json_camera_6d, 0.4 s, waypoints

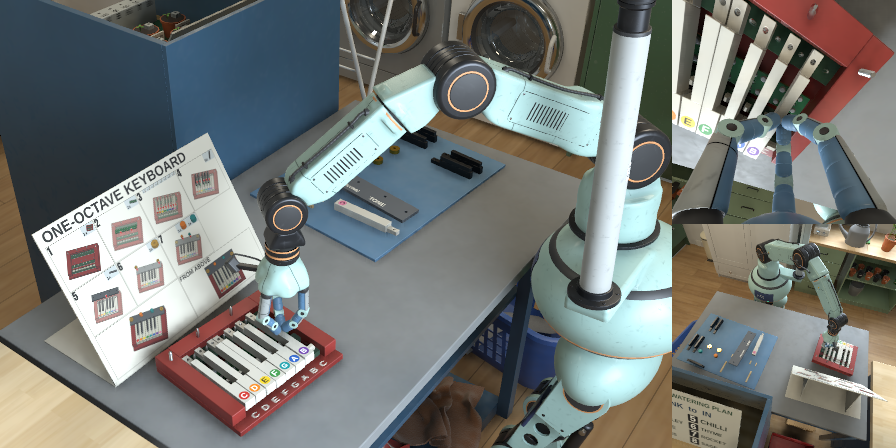R -97 180 1594, -4 83 55, 67 -39 63, 1, tips 0 -13 146, 5 3 146, -5 3 146. Base. Camera 1140, 1 -81 -59
{"arm": {"position": [-0.097, 0.180, 1.594], "rotation": [-0.737, -0.394, 0.549, 0.675, -0.387, 0.628], "gripper": 0.001, "thumb": [0.000, -0.013, 0.146], "index": [0.005, 0.003, 0.146], "middle": [-0.005, 0.003, 0.146]}, "base": [0.000, 0.000, 0.000]}

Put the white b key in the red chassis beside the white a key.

{"arm": {"position": [-0.097, 0.181, 1.595], "rotation": [-0.737, -0.395, 0.549, 0.675, -0.387, 0.629], "gripper": 0.000, "thumb": [0.000, -0.003, 0.141], "index": [-0.009, -0.005, 0.136], "middle": [0.007, -0.004, 0.137]}, "base": [0.000, 0.000, 0.000]}
